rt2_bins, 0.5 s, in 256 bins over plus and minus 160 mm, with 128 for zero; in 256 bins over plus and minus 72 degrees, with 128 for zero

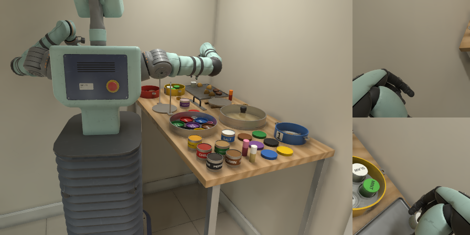R 566 -500 100, -1 3 -100, 92 40 0, 27, tips 12 12 104, 12 67 105, 5 37 62. L 432 151 217, 0 -1 -100, -99 17 0, 28, tips 13 -12 104, 13 -67 106, 6 -37 62. Base. Camera -1052 -157 503, 91 -13 -38, -13 -99 3

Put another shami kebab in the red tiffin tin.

0 122 62 120 135 131 92 168 128 128 128 128 128 128 128 128 128 128 128 128 128 128 128 166 128 128 128 128 128 128 128 128 128 128 128 128
